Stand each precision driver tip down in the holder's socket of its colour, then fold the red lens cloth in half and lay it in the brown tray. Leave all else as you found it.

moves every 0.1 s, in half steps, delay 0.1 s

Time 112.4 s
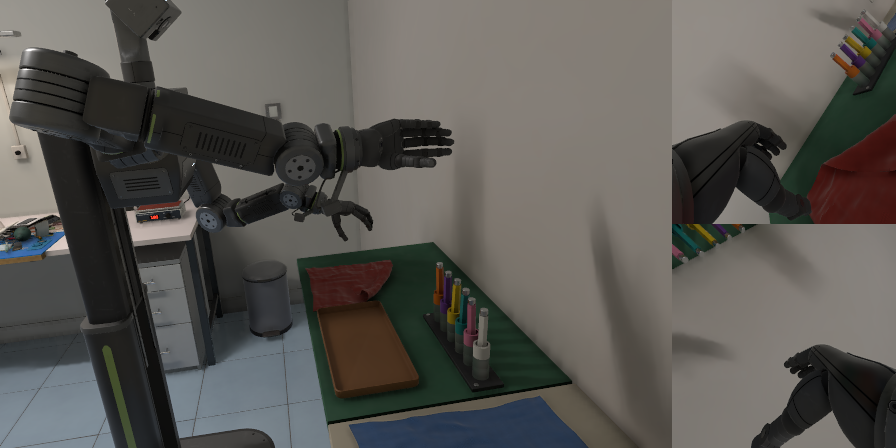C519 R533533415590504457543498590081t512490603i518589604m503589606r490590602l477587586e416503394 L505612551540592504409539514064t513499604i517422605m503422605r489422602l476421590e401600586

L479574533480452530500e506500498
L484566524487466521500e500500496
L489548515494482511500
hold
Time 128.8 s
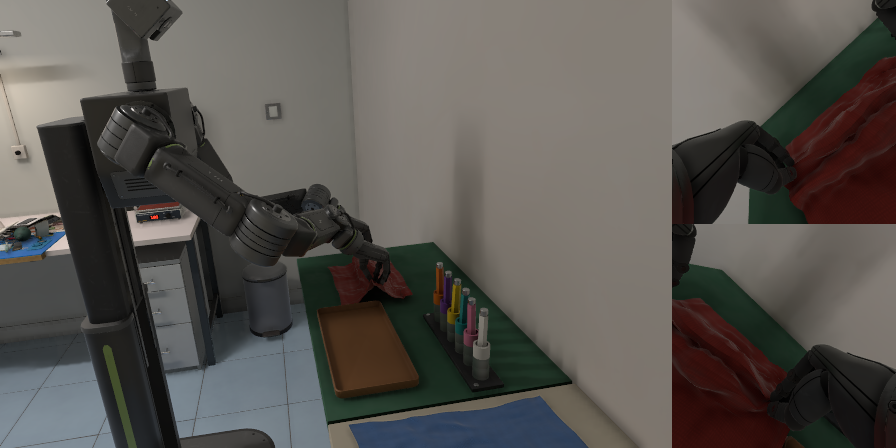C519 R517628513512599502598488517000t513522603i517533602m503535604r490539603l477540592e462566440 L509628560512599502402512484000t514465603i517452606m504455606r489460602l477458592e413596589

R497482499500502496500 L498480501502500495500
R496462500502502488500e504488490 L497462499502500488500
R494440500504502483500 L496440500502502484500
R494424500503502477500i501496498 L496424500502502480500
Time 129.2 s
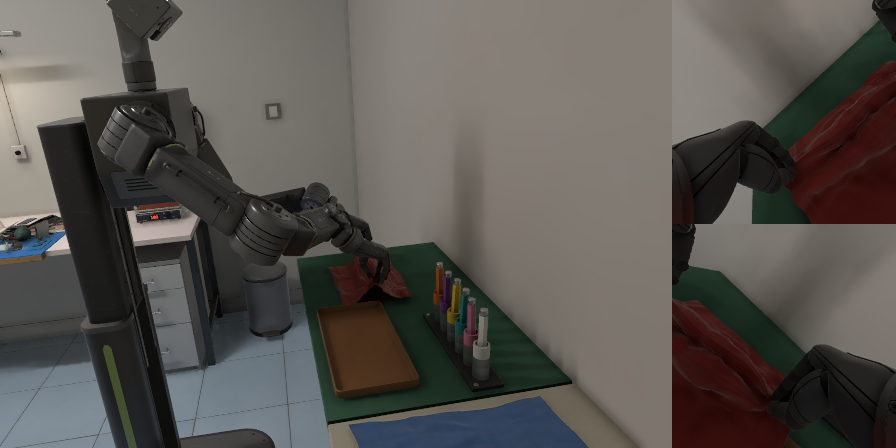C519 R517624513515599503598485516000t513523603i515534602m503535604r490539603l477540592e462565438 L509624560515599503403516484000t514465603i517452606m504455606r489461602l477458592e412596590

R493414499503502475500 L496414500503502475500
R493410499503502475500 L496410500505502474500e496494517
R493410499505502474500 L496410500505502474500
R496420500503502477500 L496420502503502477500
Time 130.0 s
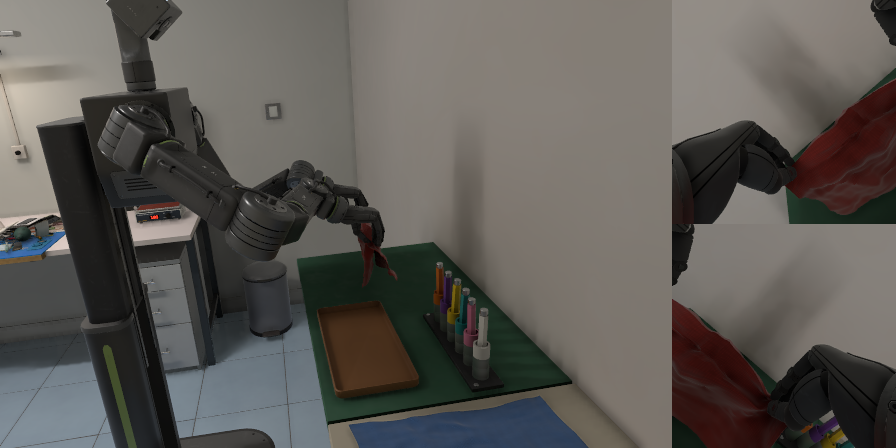C519 R516600513538592505591462513000t513523603i517534602m503535604r490539603l477540592e462560433 L509601560538592505409538487000t514465603i517453606m504455606r489461602l477458592e411596593

hold
hold
hold
B499499500
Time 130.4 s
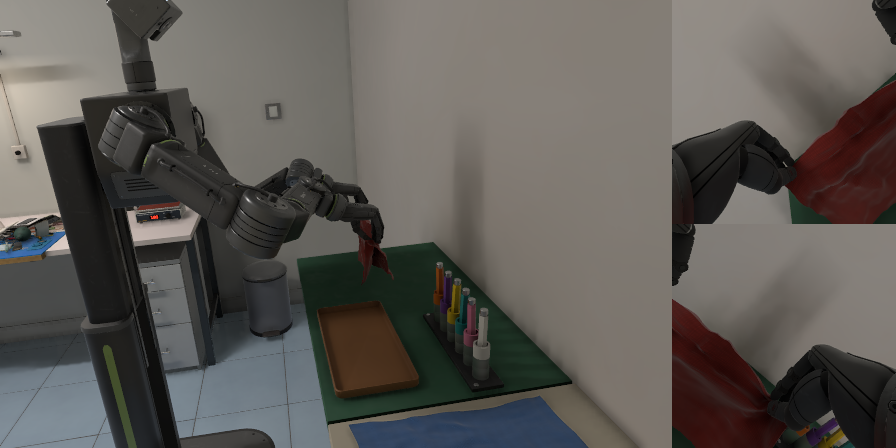C519 R516600513539592506591461513000t513523603i517534602m503535604r490539603l477540592e462560433 L509600560538592506409539487000t514465603i517453606m504455606r489461602l477458592e411596593

B496494500
B491485500
B486475500
L494496490 B480466500
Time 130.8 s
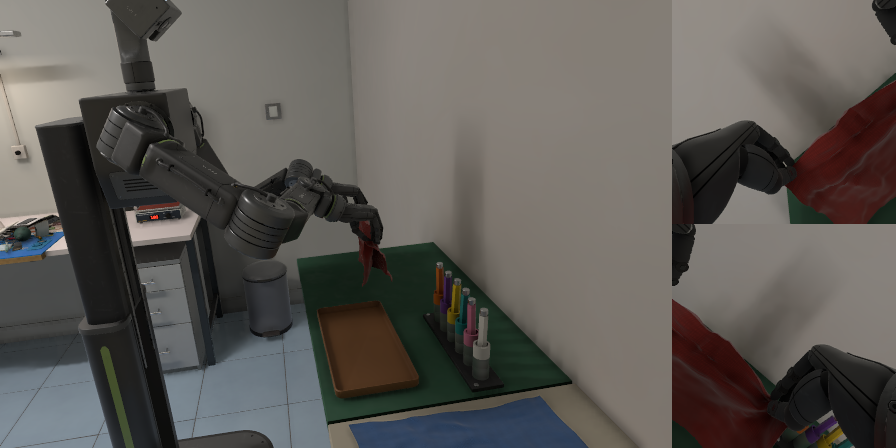C519 R515600510538592505591461513000t513523603i517534602m503535604r490539603l477540592e460560427 L508600557538592505409539487000t514465603i517453606m504455606r489461602l477458592e408596587

B475459500
B471453500
B468448499
B466444499
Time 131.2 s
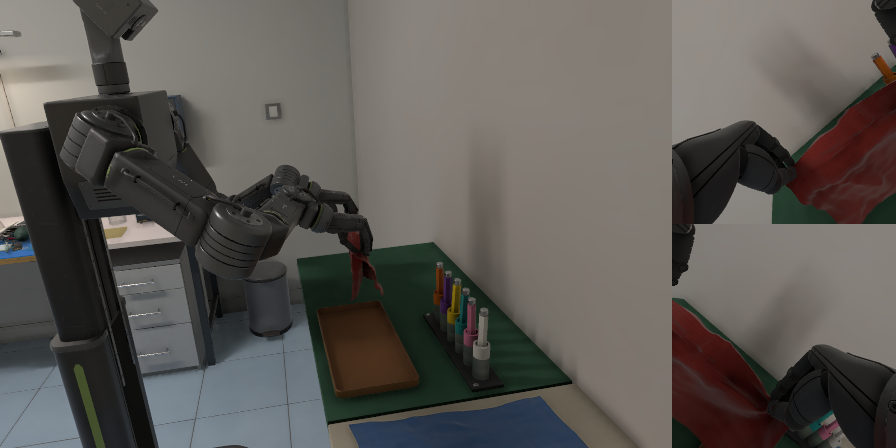C519 R506600489539592506591461513000t513523603i517534602m503535604r490539603l477540592e450560406 L499600536539592505409539487000t514465603i517453606m504455606r489461602l477458592e399596566

B466442500
B466442500
B466443500
B467446500
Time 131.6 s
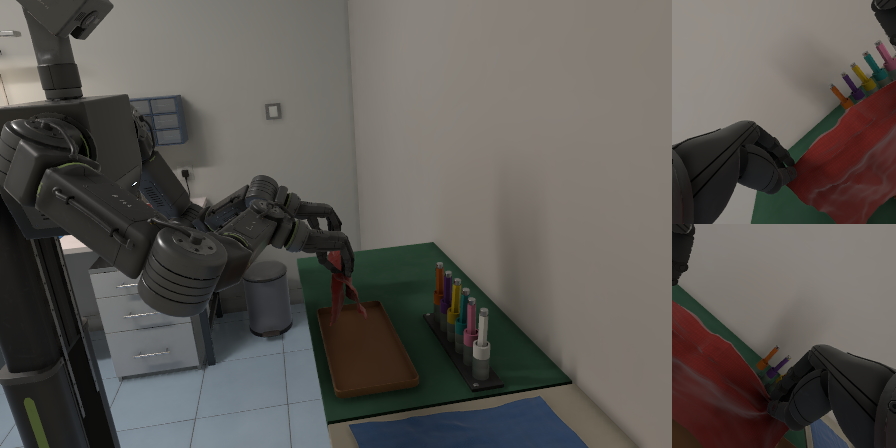C519 R494600463538592506591461513000t513523603i517534602m503535604r490539603l477540592e439560380 L487600510538592506409539487000t514465603i517453606m504455606r489461602l477458592e388596539

B470451500
B474457499
B479464499
B484473500
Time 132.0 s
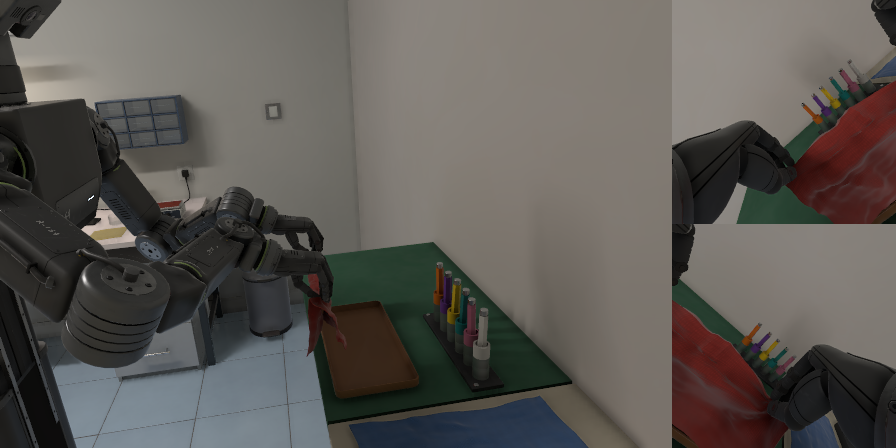C519 R485600440539592506591461513000t513523603i517534602m503535604r490539603l477540592e430560359 L478600487539592506409539487000t514465603i517453606m504455606r489461602l477458592e379596519

B489482500
B494491500
hold
hold
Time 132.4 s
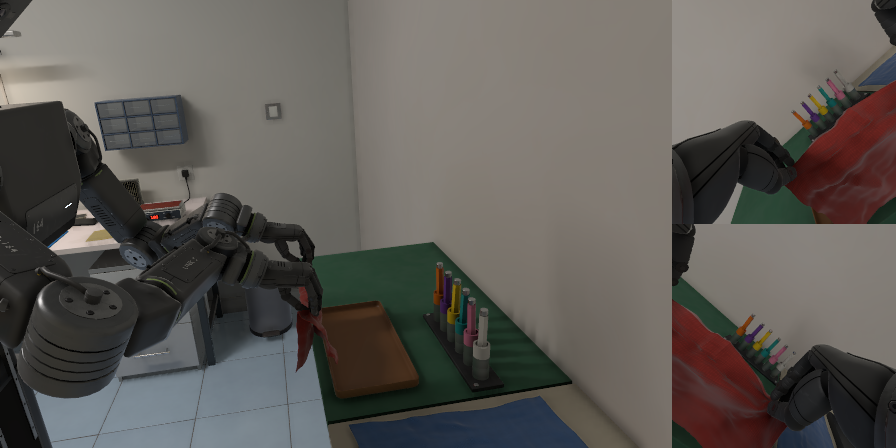C519 R482600433539592506591461513000t513523603i517534602m503535604r490539603l477540592e428560354 L475600480539592506409539487000t514465603i517453606m504455606r489461602l477458592e377596514

hold
hold
hold
hold
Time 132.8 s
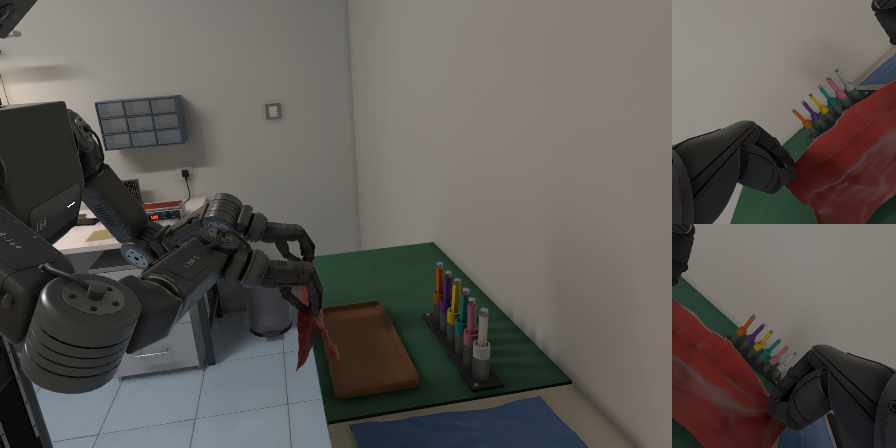C519 R482600434538592506591461513000t513523603i517534602m503535604r490539603l477540592e428560354 L475600481538592505409539487000t514465603i517453606m504455606r489461602l477458592e377596514

hold
hold
hold
hold
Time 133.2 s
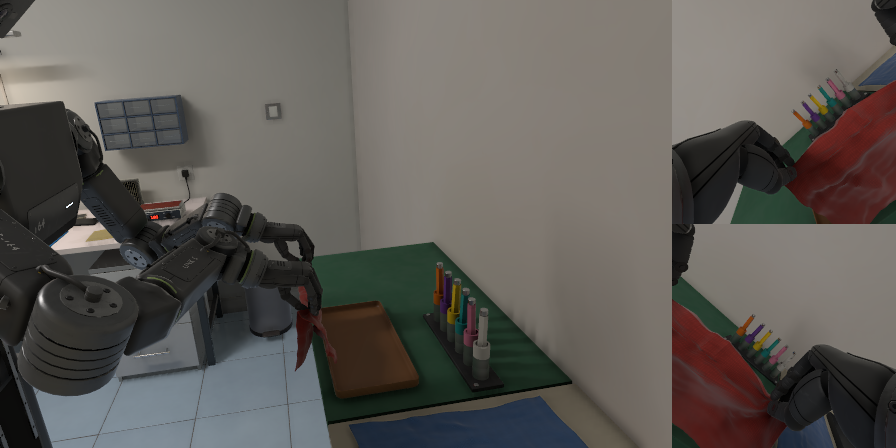C519 R482600434538592506591461513000t513523603i517534602m503535604r490539603l477540592e428560354 L475600481538592505409539487000t514465603i517453606m504455606r489461602l477458592e377596514

hold
hold
hold
hold
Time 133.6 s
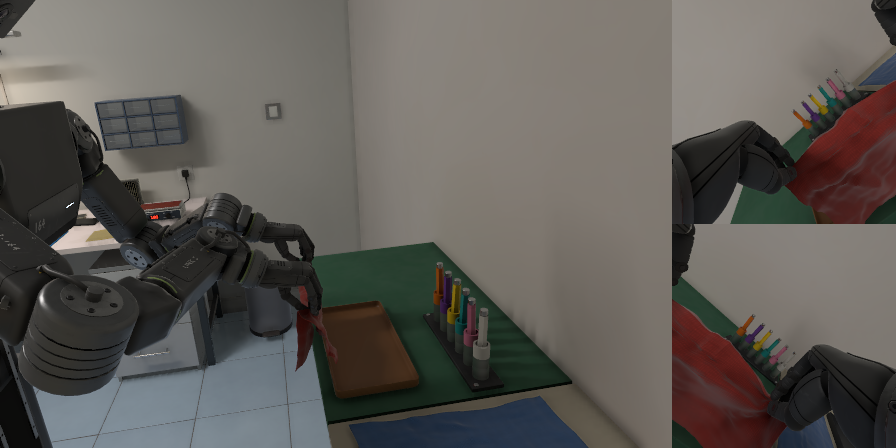C519 R482600434538592506591461513000t513523603i517534602m503535604r490539603l477540592e428560354 L475600481538592505409539487000t514465603i517453606m504455606r489461602l477458592e377596514

hold
R509508501 L509508501
R520520502 L520518502
R540534507499500498500 L541532505501500497500
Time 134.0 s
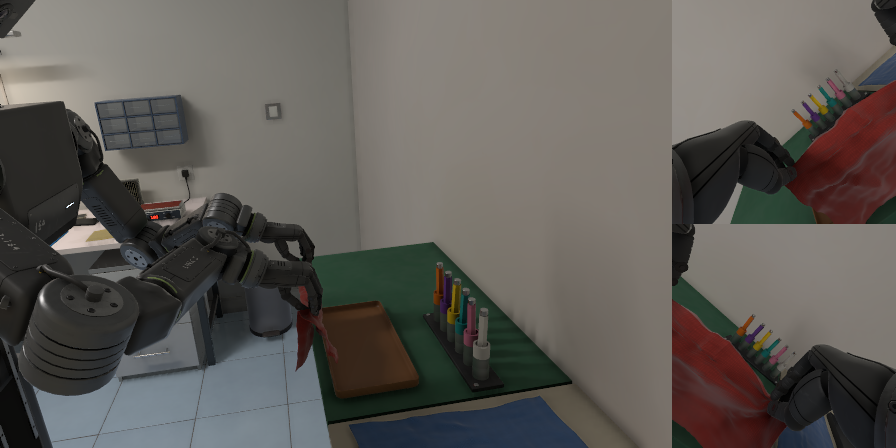C519 R482600434539592506591461513000t513523603i517534602m503535604r490539603l477540592e428560354 L476601481538592505409539487000t514465603i517453606m504455606r489461602l477458592e377596514

R556544509501500497500 L557542507
R565548510500500496500 L566548507500500496500
R567550509 L567550509500500496500
R565552510500500496500e511512541 L565550510
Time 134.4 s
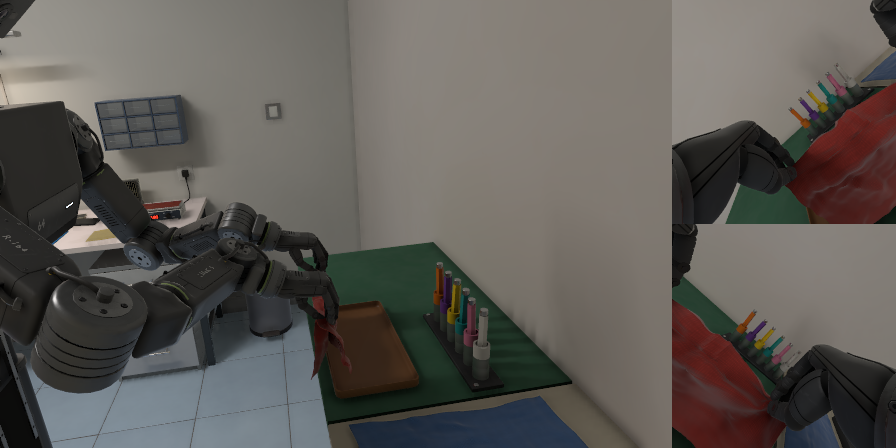C519 R492608435540592506591460513000t513523603i517534602m503535604r490539603l477540592e429563360 L485608482540592506409540487000t514465603i517453606m504455606r489461602l477458592e382595511

R562552509502500495500 L562552509500500496500
R560552508501498493500 L560554508500500494500e540486486
R558554509501500493500 L558556509501500493500e543480495
R553554508501500493500 L553554508501500493500e543480493
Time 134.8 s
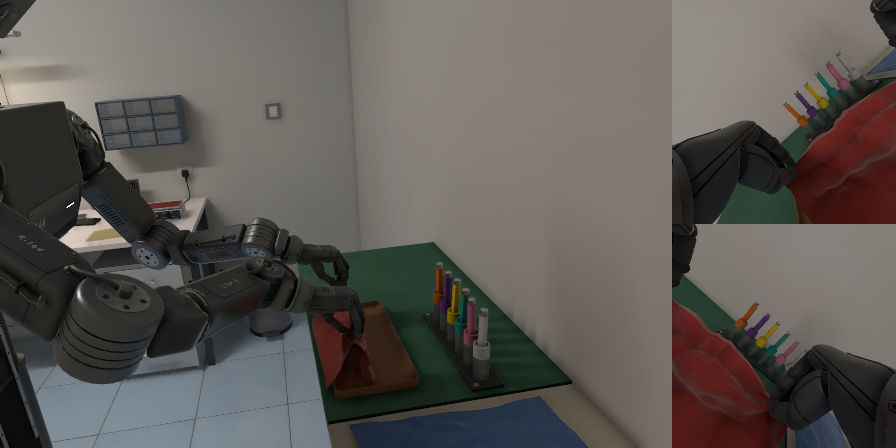C519 R502616437542591506590458513000t513523603i517534602m503535604r490539603l477540592e430566367 L495616483542591506410542487000t514465603i517453606m504455606r489461602l477458592e388593509

R549554508501500493500 L550552510501500493500e541482483
R544552506501500493500 L544550508501500493500e534486473
R539548505501500493500 L537548506501500493500e532486467
R535546505501500493500 L535546505501500493500e531486465
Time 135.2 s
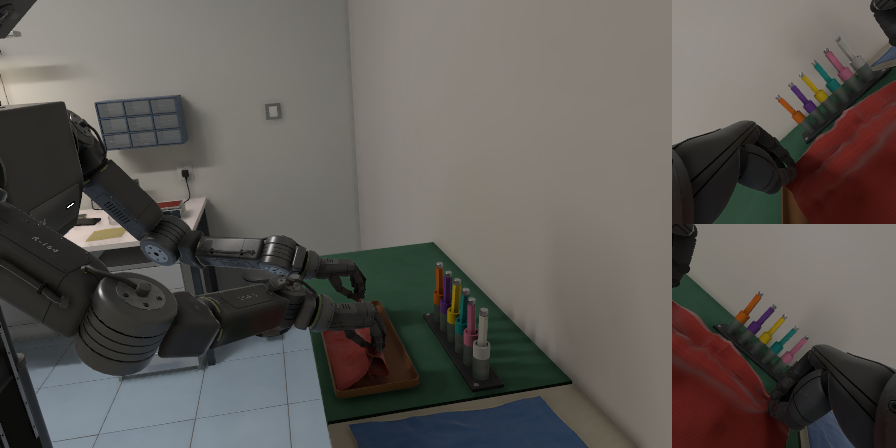C519 R511625438545589507588454512000t513523603i517534602m503535604r490539603l477540592e430569375 L504625485545589507412545488000t514465603i517453606m504455606r489461602l477458592e394590506

R530542505501500493500 L530542505500500494500
R526538505500500494500 L528538504500500494500
R521532504500500494500 L522534502500500494500
R513522501 L513522501
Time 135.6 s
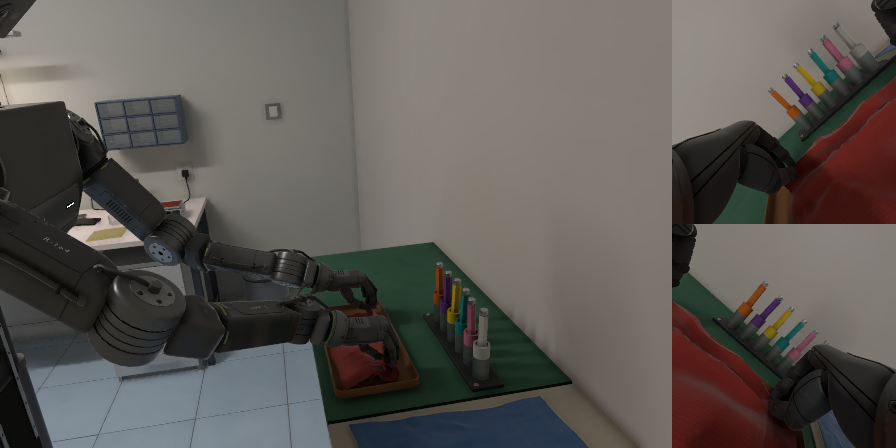C519 R516632439548587507586451512000t514526603i517533602m503535604r490539603l477540592e429572384 L510632486548587507414549488000t514465603i517453606m504455606r489461602l477458592e398588500

hold
hold
R498498501
L498498501
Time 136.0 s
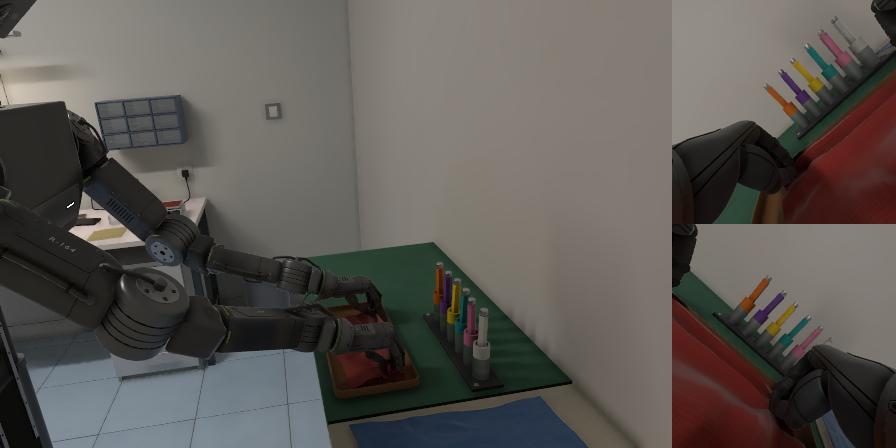C519 R518635439549587507586450512000t514526603i517533602m503535604r490539603l477540592e428573386 L511635486549587507414550488000t514465603i517453606m504455606r489461602l477458592e399588499

hold
hold
hold
R497498499 L498496501
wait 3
R500482500 L501482502
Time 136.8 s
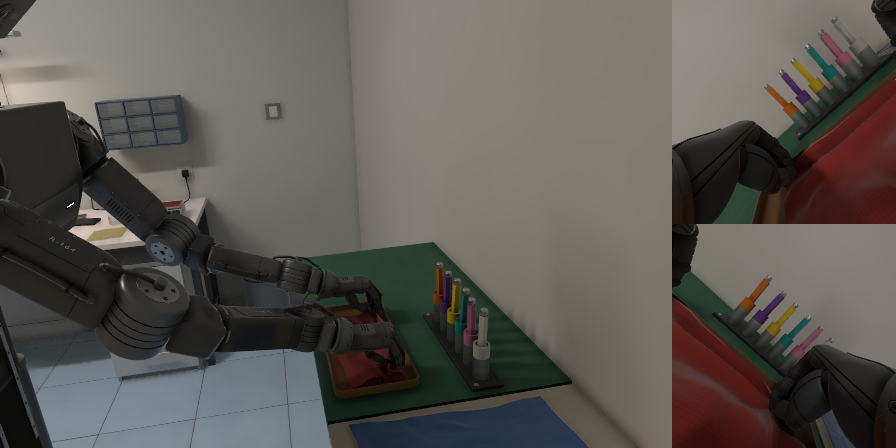C519 R518635439549587507586450512000t514526603i517533602m503535604r490539603l477540592e428573386 L511634486549587507414550488000t514465603i517453606m504455606r489461602l477458592e399588499

R504466500 L503464501
R507442501501500502500 L507440501501500502500
R509424501 L510424502
R513412501500500504500e526456470 L512414504500500504500
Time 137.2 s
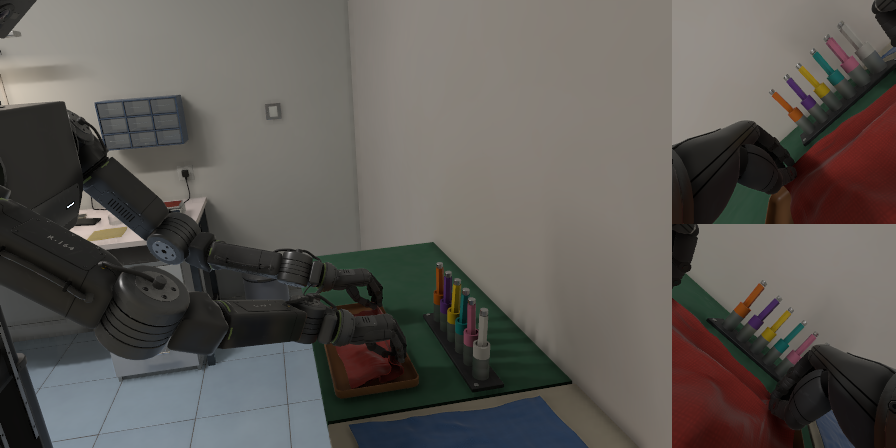C519 R519627439549587507586451512000t514526603i517533602m503535604r490539603l477540592e430570382 L513627486549587508414549488000t514465603i517453606m504455606r489461602l477458592e400587502

R518408501e529450477 L516410502
R523410503500500504500 L520410502498500505500
R528412504498500505500 L527412502498500505500
R531412507499500507500 L532414504499500507500
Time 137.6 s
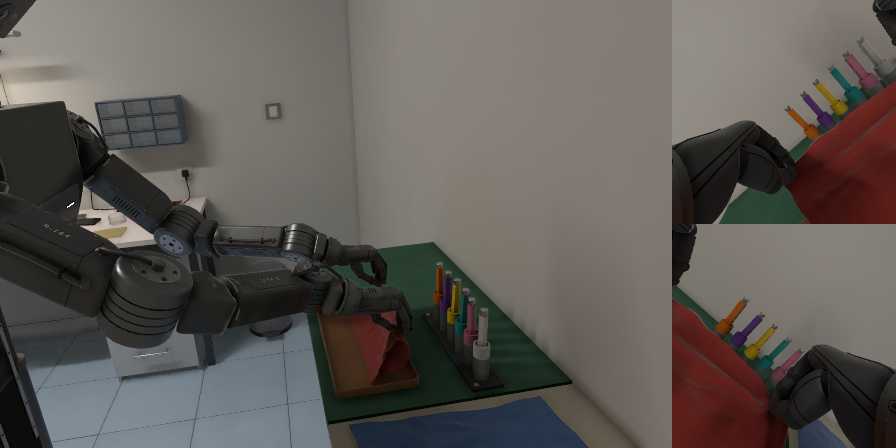C519 R523613440547588507587453512000t514526603i517533602m503535604r490539603l477540592e435562379 L516613487546588507413547487000t514465603i517453606m504455606r489461602l477458592e403583505

R528420506499500507500 L530420505499500507500
R503452501499500509500 L503452501499500509500
R470492495499500509500e502488480 L471492497499500509500e494502518
R444524491499500509500 L445524492499500509500
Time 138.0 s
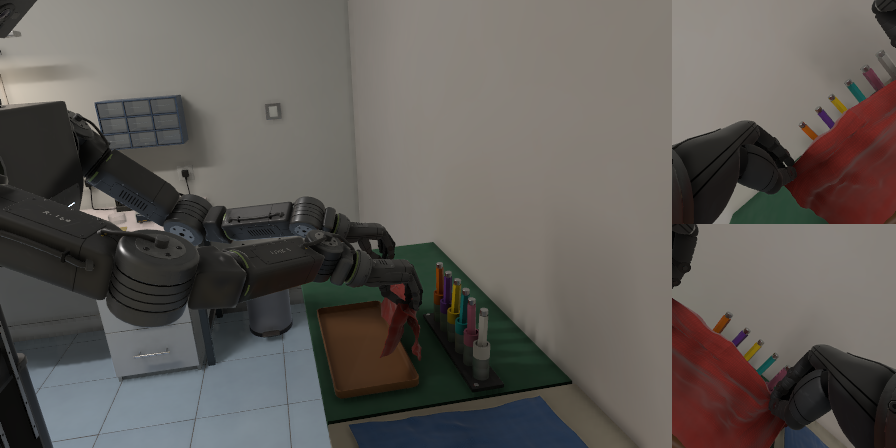C519 R525604440543590506589457513000t513526603i517533602m503535604r490539603l477540592e437556378 L518604487542590506411543487000t514465603i517453606m504455606r489461602l477458592e407579507

R433542491499500509500 L433542491499500507500
R433550491499498507500 L432550492499500507500
R436552492499498507500 L435554490499502507500
R438554491499500507500 L438554491499500507500
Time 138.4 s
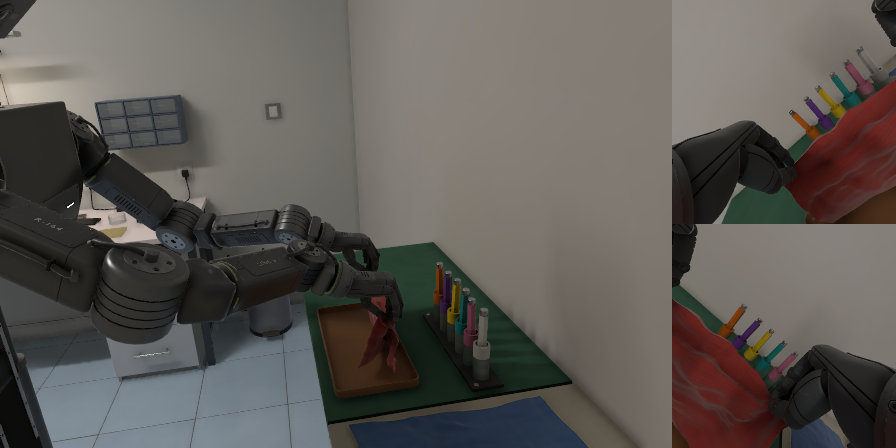C519 R514612439539592506591461513000t514526603i517533602m503535604r490539603l477540592e435560372 L507612485539592506409539487000t514465603i517453606m504455606r489461602l477458592e399585510

R440554490 L440554492499500507500
R442554491500500504500 L442554491
R445556492499500507500e483522490 L445554492500500506500
R450554495499500507500 L449554493500500506500
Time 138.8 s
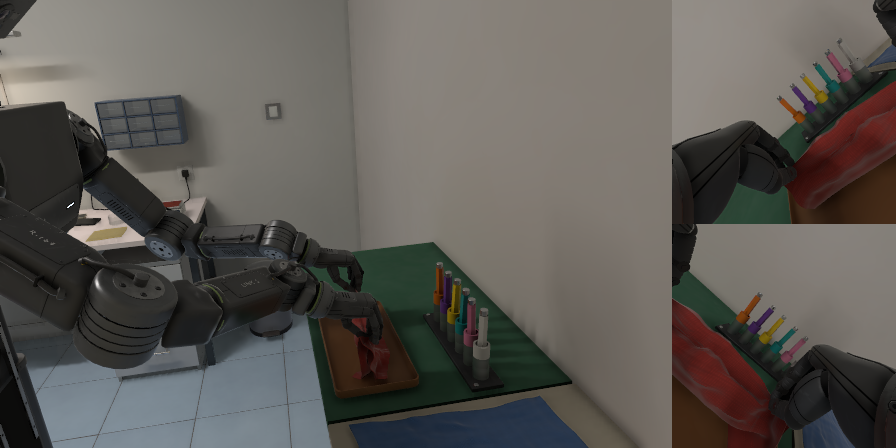C519 R505621437536593506592464513000t514526603i517533602m503535604r490539603l477540592e431565369 L498621484536593505408536487000t514465603i517453606m504455606r489461602l477458592e392590510

R455552495499500507500 L456552494499500507500
R460550493499500507500 L461550495499500507500
R465546493499500507500 L464548496499500507500
R467542494499500507500 L468544496499500507500
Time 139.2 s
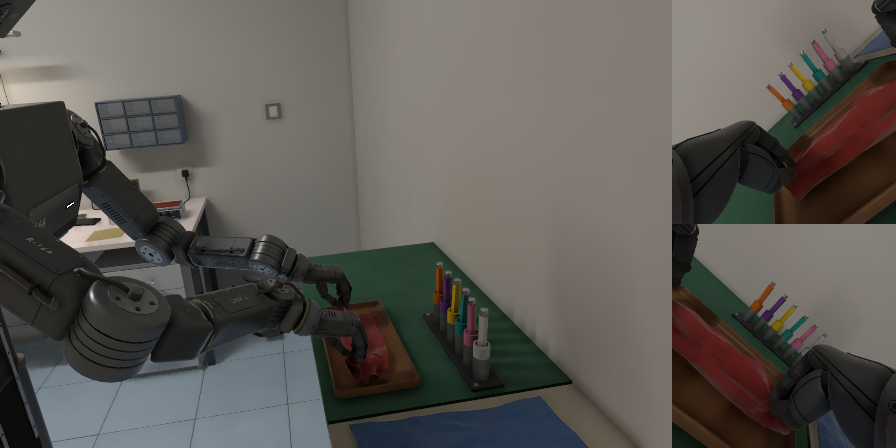C519 R498629436532595505594468514000t513526603i517533602m503535604r490539603l477540592e428568368 L492629483532595505406532486000t514465603i517453606m504455606r489461602l477458592e387593510

R472536496 L472538496
R481526497500500504500 L481524497500500504500
L488512498
R496504500
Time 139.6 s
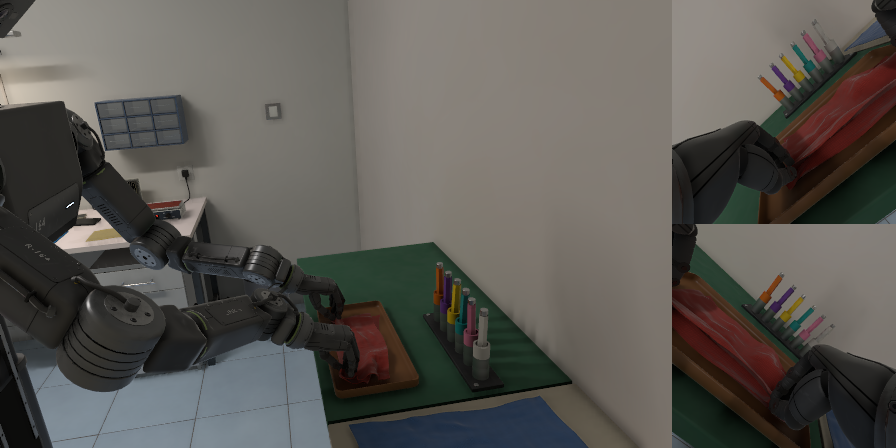C519 R495634436529595504595470514000t513526602i517533602m503535604r490539603l477540592e427570368 L488634483529595505406530486000t514465603i517453606m504455606r489461602l477458592e384594510

hold
hold
R505486502499500498500 L507486501499500498500
R516470502500500496500 L517470504500500496500
R530448505501500493500e518476501 L530446505501500493500
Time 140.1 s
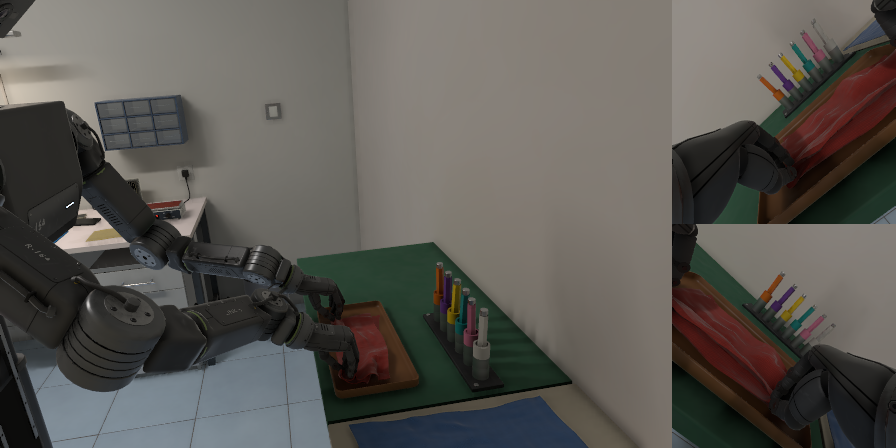C519 R496633436530595504594470514000t513526602i517533602m503535604r490539603l477540592e427570368 L489633483530595504406530486000t514465603i517453606m504455606r489461602l477458592e385594510

R541430505502500490500e523468499 L539430505502500490500
R546418507502500488500e524462501 L546418507502500488500e541476509
R548412506501500487500e525462503 L549412508501500487500
R551410507501500487500 L551410509501500487500
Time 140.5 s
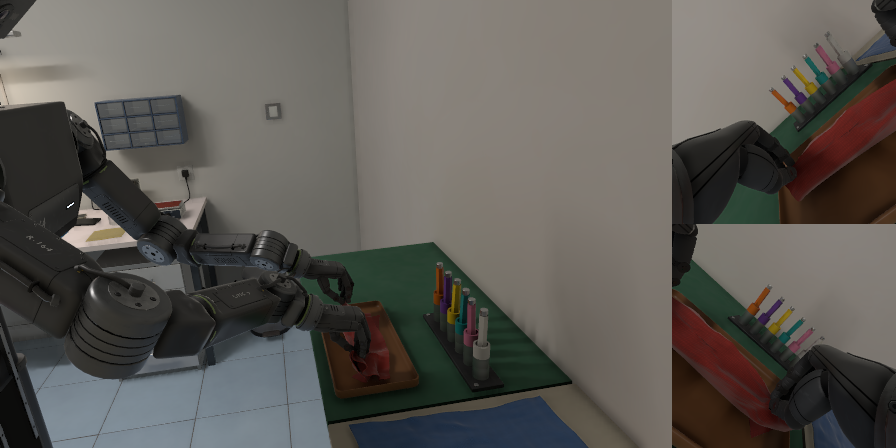C519 R503621437535593505592464513000t513526602i517533602m503535604r490539603l477540592e431564368 L497621484535593505408536487000t514465603i517453606m504455606r489461602l477458592e391591511

R553412508502500488500 L553412508502500488500
R560418510502500488500 L560418508502500488500
R569428510502500488500 L567428509502500488500
R578444511502500488500 L576444512502500488500
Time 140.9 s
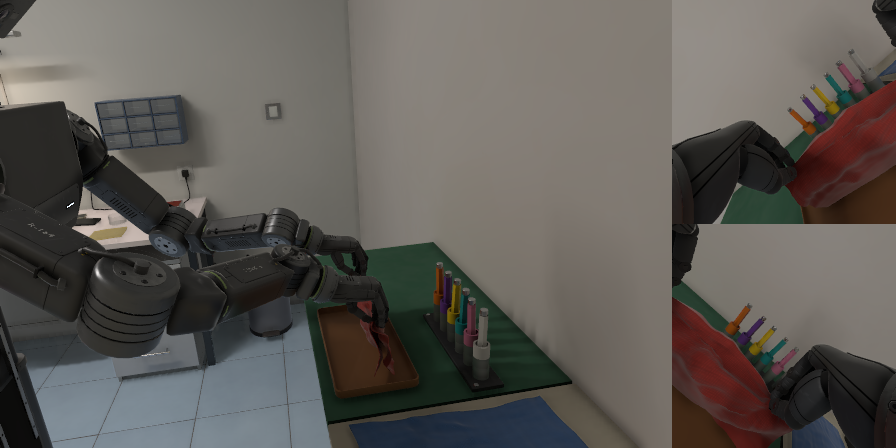C519 R513608438541591506590458513000t513526602i517533602m503535604r490539603l477540592e435559370 L507608485541591506410542487000t514465603i517453606m504455606r489461602l477458592e398586511

R583460513502500488500 L583460513502500488500
R585476512e519480568 L588476513
R585486512501500493500e518482579 L585486512501500493500
R574492511501500493500e513484579 L574492511501500493500
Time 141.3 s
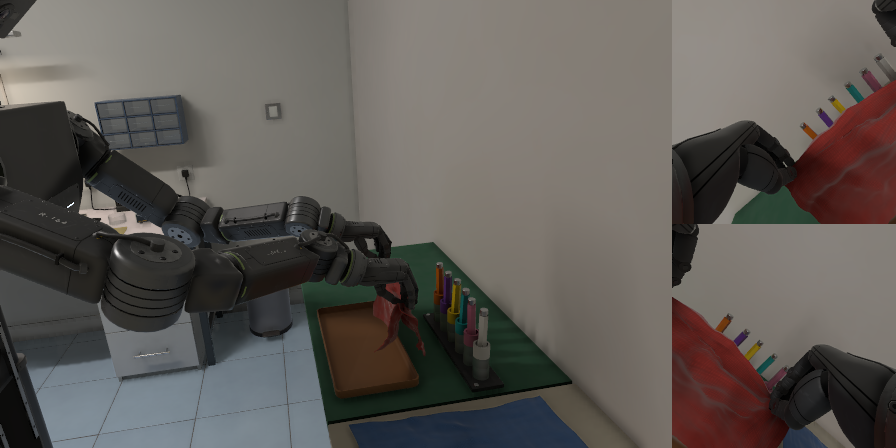C519 R528603441545589507588454513000t513526602i517533602m503535604r490539603l477540592e438556380 L521603487545589507412546487000t514465603i517453606m504455606r489461602l477458592e409578506

R557496507 L558496509
R534496503 L535498505
hold
hold
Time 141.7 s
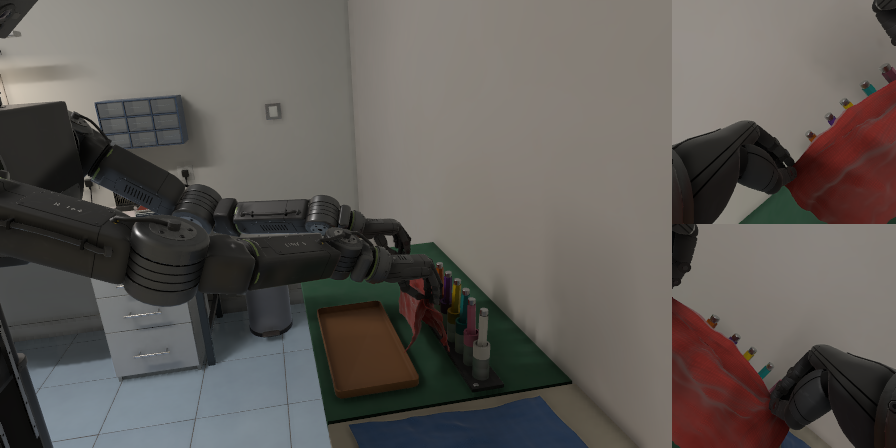C519 R536603442547588507587452513000t513526602i517533602m503535604r490539603l477540592e439554388 L529603489547588507413548487000t514465603i517453606m504455606r489461602l477458592e415572502

hold
R497498499
hold
hold
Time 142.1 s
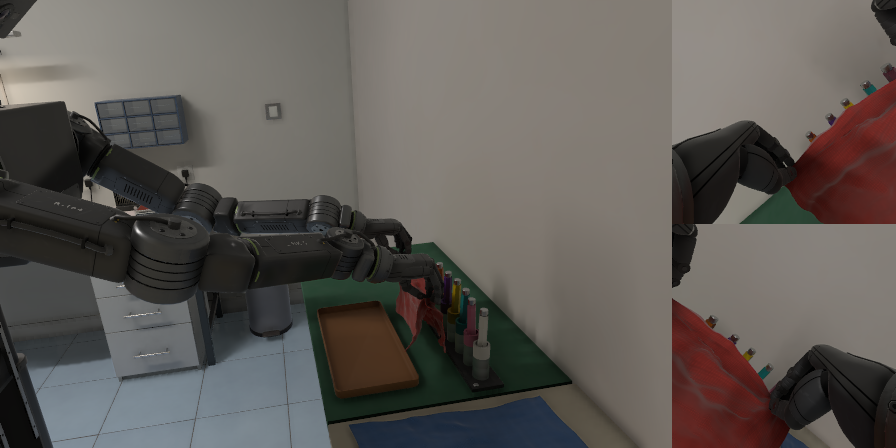C519 R536602442547588507587452513000t513526602i517533602m503535604r490539603l477540592e439554388 L529602489547588507413548487000t514465603i517453606m504455606r489461602l477458592e415572502

hold
hold
R496498500
hold
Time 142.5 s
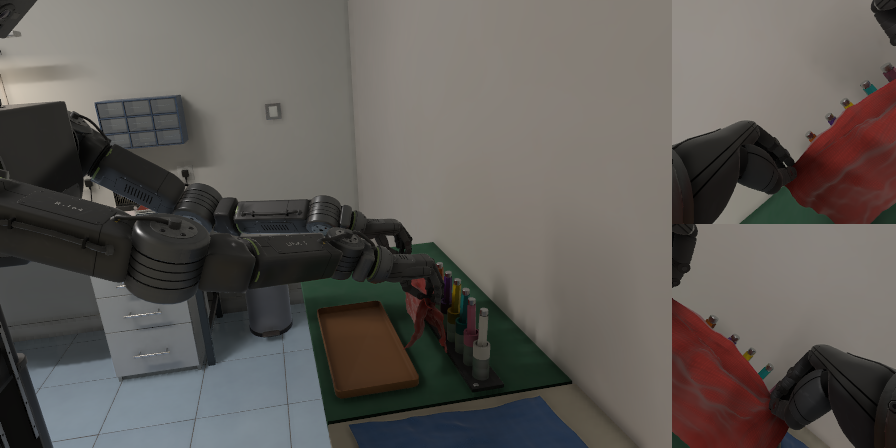C519 R536603442547588507587452513000t513526602i517533602m503535604r490539603l477540592e439554388 L529602489547588507413548487000t514465603i517453606m504455606r489461602l477458592e415572502

hold
hold
hold
hold
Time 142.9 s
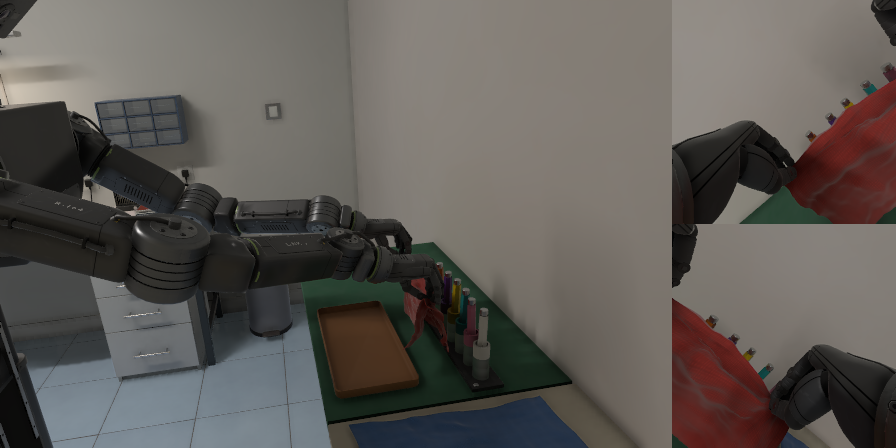C519 R536603442547588507587452513000t513526602i517533602m503535604r490539603l477540592e439554388 L529603489547588507413548487000t514465603i517453606m504455606r489461602l477458592e415572502

hold
hold
hold
hold
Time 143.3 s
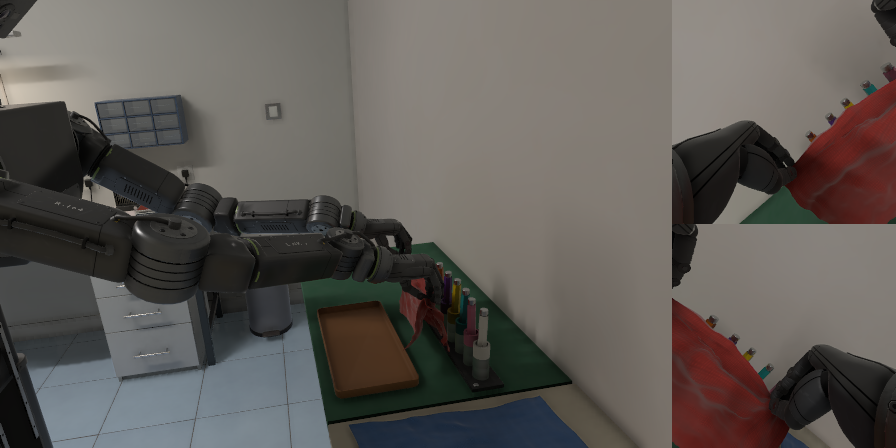C519 R536603442547588507587452513000t513526602i517533602m503535604r490539603l477540592e439554388 L529603489547588507413548487000t514465603i517453606m504455606r489461602l477458592e415572502

hold
hold
hold
hold
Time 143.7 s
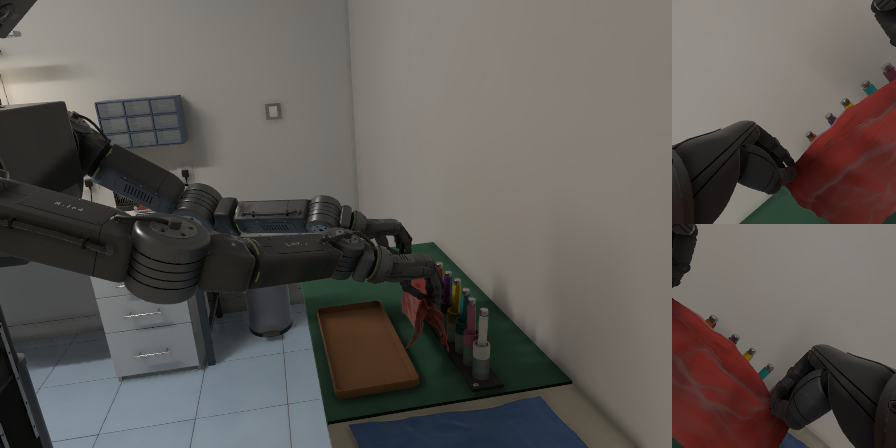C519 R536603442547588507587452513000t513526602i517533602m503535604r490539603l477540592e439554388 L529603489547588507413548487000t514465603i517453606m504455606r489461602l477458592e415572502

hold
hold
hold
hold
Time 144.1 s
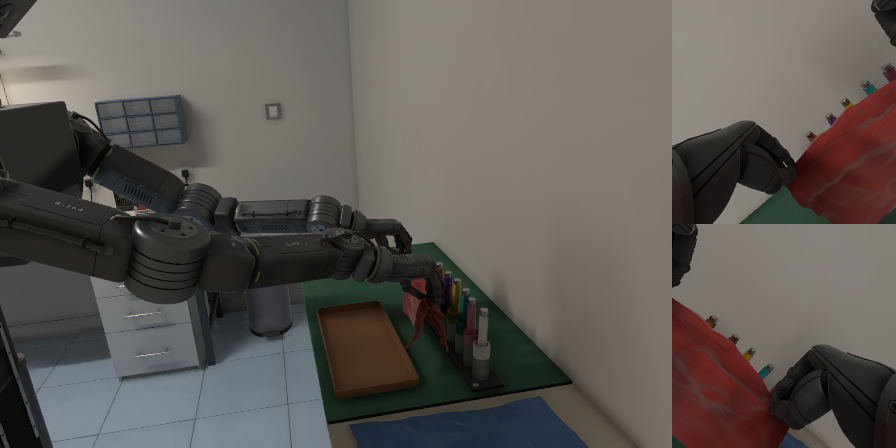C519 R536603442547588507587452513000t513526602i517533602m503535604r490539603l477540592e439554388 L529603489547588507413548487000t514465603i517453606m504455606r489461602l477458592e415572502

R506498500500500496500 L507498501500500496500
R516500502502500490500 L516500502501500491500
R521506504503500486500 L521506504501500487500
R519514505503500486500 L519512503503500486500
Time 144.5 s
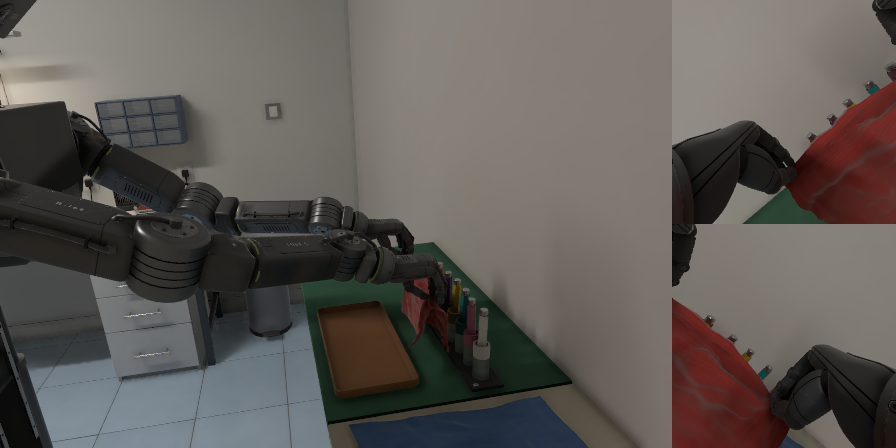C519 R539603442551586508585449512000t513526602i517533602m503535604r490539603l477540592e438555392 L532603489551586508415551487000t514465603i517453606m504455606r489461602l477458592e416570500

R510524502502500488500 L512522502502500488500
R502530499501500491500 L503528501502500490500
R497532497 L497532499
R490532498 L491532499
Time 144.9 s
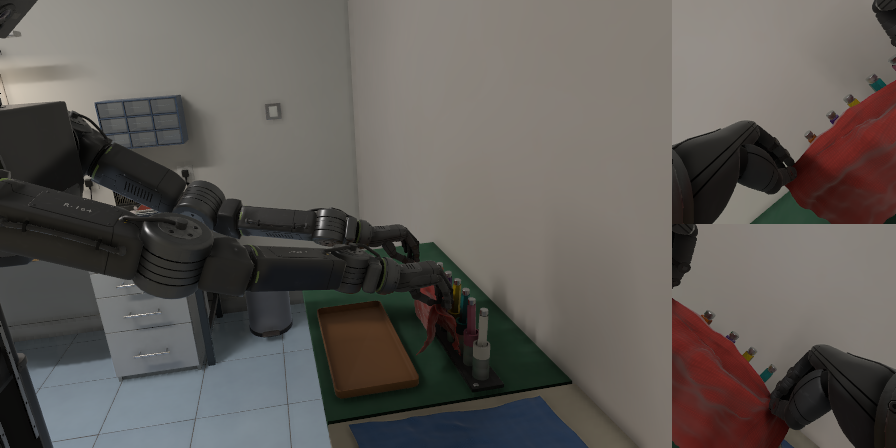C519 R541608442555583509582444512000t513526602i517533602m503535604r490539603l477540592e436558399 L534607489556583509418556488000t514465603i517453606m504455606r489461602l477458592e417569496

R484520498 L484520498
R472508496 L472510496
R458498493 L459500495
R443496489 L445494492
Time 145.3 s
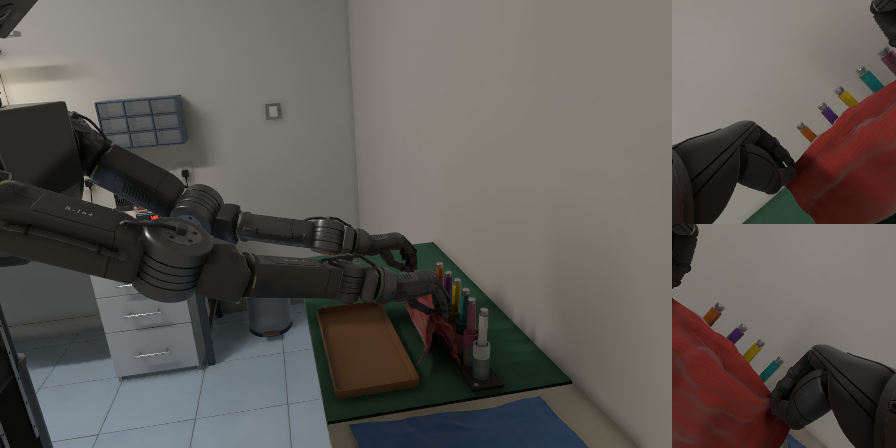C519 R538611442556583508582444512000t513526602i517534602m503535604r490539603l477540592e436560396 L531610489556583509418556488000t514465603i517453606m504455606r489461602l477458592e415573497

R433494489 L433494491
R426498488 L426498489
R424504488499500503500 L422504489499500503500
R424512488498500505500 L424512490498500505500e444540532
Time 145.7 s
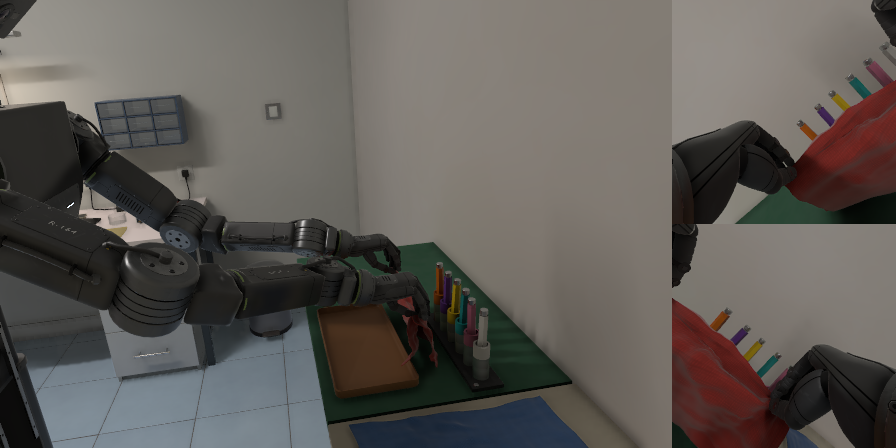C519 R527610440556583508582444512000t513526602i517534602m503535604r490539603l477540592e434564381 L520610487556583509418556488000t514465603i517453606m504455606r489461602l477458592e404583503

R426522489499500509500e486510452 L426522489498500510500
R429532490499500513500 L431532490498502512500
R433538491498500516500 L433538491497502514500
R433540491498500516500 L435540490498500516500
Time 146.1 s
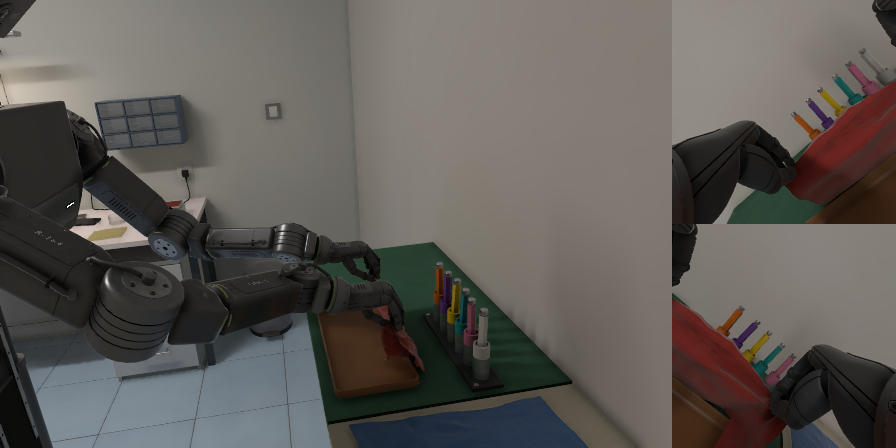C519 R516615439551586508585449512000t513526602i517534602m503535604r490539603l477540592e431566373 L509615486551586507415551488000t514465603i517453606m504455606r489461602l477458592e396588507

R435542490498500516500 L438542491498500516500
R440544490498500516500 L440544490499500518500
R447544492498500516500 L445544492498500516500
R452544494496500517500 L452544494498500516500
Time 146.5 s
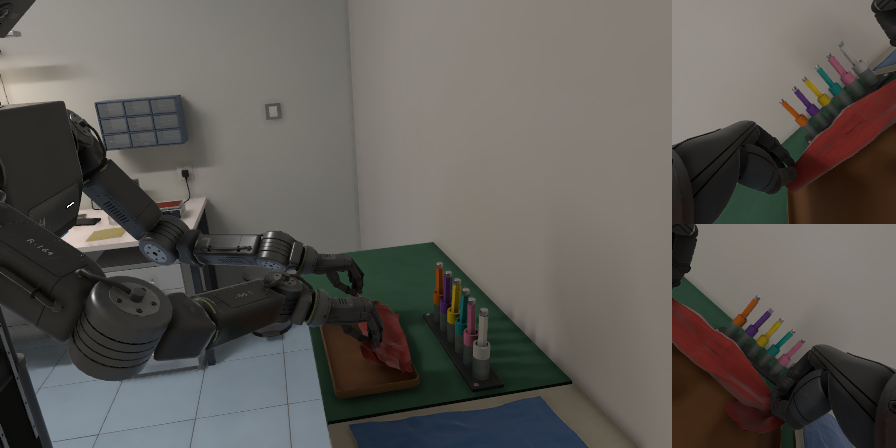C519 R506622437543590506589457512000t513526602i517534602m503535604r490539603l477540592e428569370 L499622484543590507411543487000t514465603i517453606m504455606r489461602l477458592e390592509

R456542494498500516500 L457542496497500514500
R459542495497500514500e494506496 L461542495497500514500
R464540496497500514500 L461540495497500514500
R464538496497500514500 L464538496497500514500
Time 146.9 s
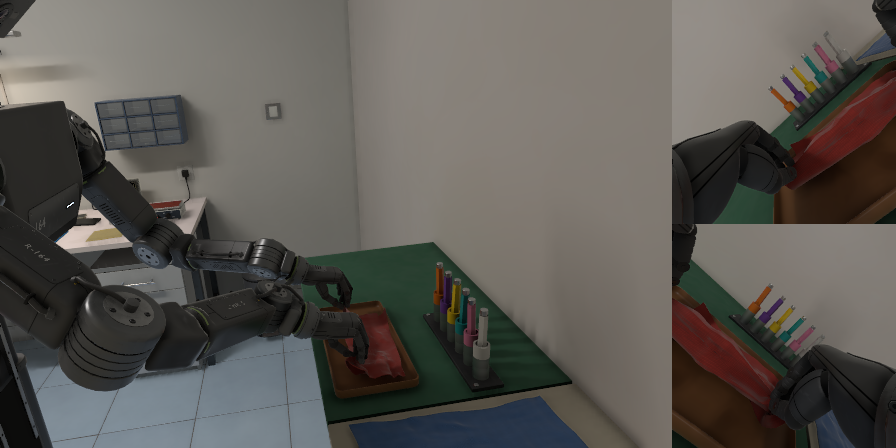C519 R499629436535593505593464513000t513526602i517534602m503535604r490539603l477540592e427570368 L492629483535593505408536487000t514465603i517453606m504455606r489461602l477458592e386593509

R470532495498500512500 L468532496498500512500
R474524495499500509500 L475526497499500509500
R484514498 L484516498500500506500
hold
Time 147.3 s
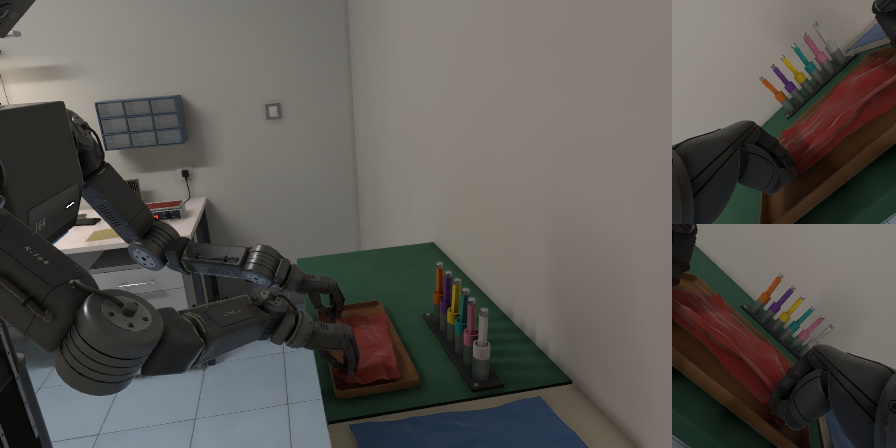C519 R495634436530595505594470513000t513526602i517534602m503536604r490539603l477540592e426572368 L488634483530595505406530486000t514465603i517453606m504455606r489461602l477458592e384594509

R497502499
hold
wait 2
R496500500500500504500 L496498500499500503500
R493500499499500507500 L491500499498500505500
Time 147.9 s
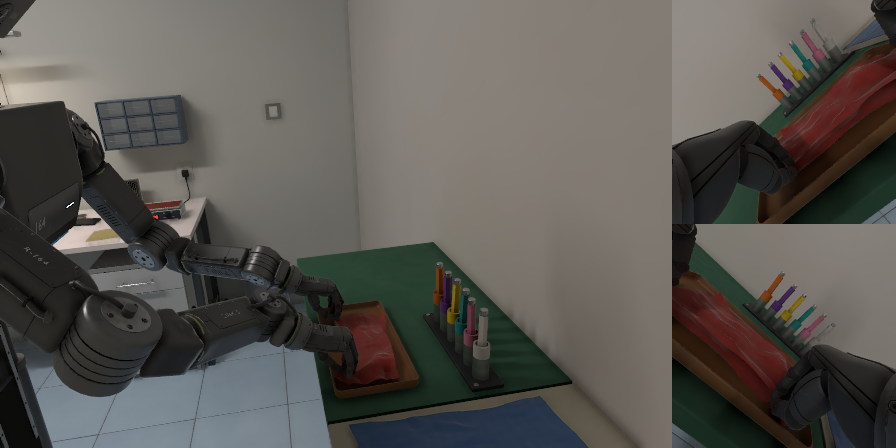C519 R494635436529596504595471513000t513526602i517534602m503536604r490539603l477540592e426572368 L487634483529596505405529486000t514465603i517453606m504455606r489461602l477458592e384594509

R493500499499500509500 L487500499498500510500
R493498499499500509500 L486500497498500510500
R493498499499500507500 L488498498
hold
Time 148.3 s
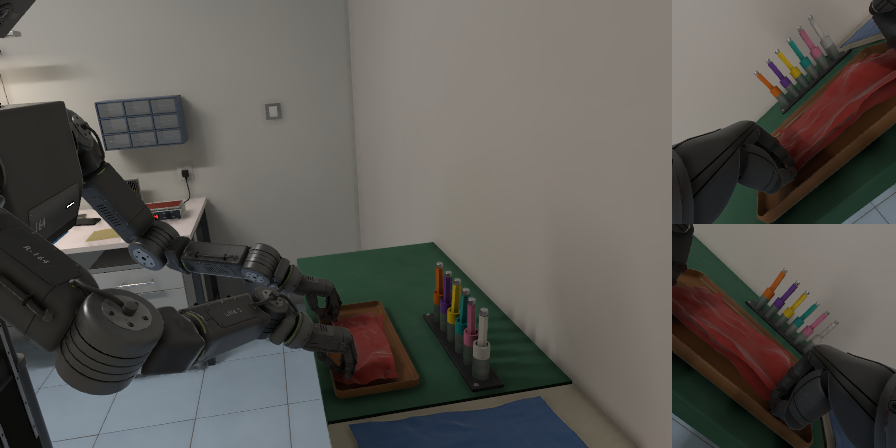C519 R493635436524597504596475514000t513526602i517534602m503536604r490539603l477540592e426571368 L486635482524597503404525486000t514465603i517453606m504455606r489461602l477458592e384594510

L496498500501500502500
hold
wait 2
R500498500t501504499i500499499m501500499r500501500l499501500 L500496500t500491496i500508497m500504498r500498500l499499500
R503496501t500501501i501508503m500508501r499508500l499505500 L503494501t499499499i500501499m500498499r500492501l499496500
